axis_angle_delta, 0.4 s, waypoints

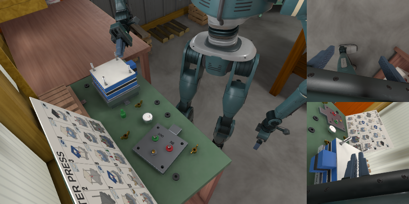R 311 -346 1039, 87 42 -26, 37 -21 90, 6. L 97 328 495, -1 -1 -100, 99 -17 -1, 110. Camera 853 134 1533, -55 -35 -75, -46 88 -7

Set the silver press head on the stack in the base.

right position: 5.1 1.1 3.2; rotation: 0.54 0.83 0.14 21.4; gripper: 0.8
left position: 0.0 0.0 0.0
